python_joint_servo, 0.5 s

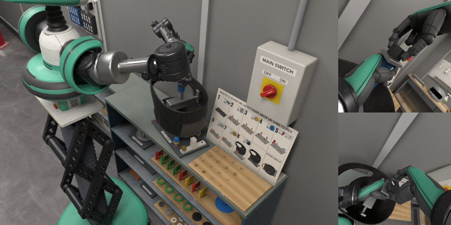R joints 123 61 -116 127 67 -73 79, 448 -195 438, 1 1 -100, 99 -17 0, 32, tips 13 23 124, 24 70 126, 6 70 125, -10 43 56, -22 42 51. L joints 46 12 -76 82 39 10 84, 430 -247 371, -22 -97 -6, -94 23 -25, 0, tips 19 -60 119, 23 -66 124, 5 -33 78, -9 -24 88, -20 -36 96. Torso joints 422. Base. Camera -359 -1061 1095, 50 60 -62, 76 -65 0
right.servo_j([2.142, 1.067, -2.030, 2.209, 1.172, -1.270, 1.379])
right.gripper.move(0.032)
right.move_thumb(0.013, 0.023, 0.124)
right.move_index(0.024, 0.070, 0.126)
right.move_middle(0.006, 0.070, 0.125)
right.move_ring(-0.010, 0.043, 0.056)
right.move_little(-0.022, 0.042, 0.051)
left.servo_j([0.800, 0.215, -1.332, 1.425, 0.677, 0.179, 1.469])
left.gripper.move(0.000)
left.move_thumb(0.019, -0.060, 0.119)
left.move_index(0.023, -0.066, 0.124)
left.move_middle(0.005, -0.033, 0.078)
left.move_ring(-0.009, -0.024, 0.088)
left.move_little(-0.020, -0.036, 0.096)
torso.move(0.422)
base.move(0.000, 0.000, 0.000)

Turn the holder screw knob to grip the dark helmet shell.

right.servo_j([2.080, 0.662, -2.001, 1.917, 1.454, -1.812, 2.368])
right.gripper.move(0.017)
right.move_thumb(0.022, 0.054, 0.114)
right.move_index(0.022, 0.054, 0.121)
right.move_middle(0.006, 0.054, 0.119)
right.move_ring(-0.010, 0.043, 0.055)
right.move_little(-0.021, 0.041, 0.051)
left.servo_j([0.787, 0.218, -1.312, 1.446, 0.673, 0.145, 1.448])
left.move_thumb(0.020, -0.063, 0.118)
left.move_index(0.021, -0.050, 0.117)
left.move_middle(0.005, -0.033, 0.076)
left.move_ring(-0.009, -0.024, 0.087)
left.move_little(-0.018, -0.035, 0.095)
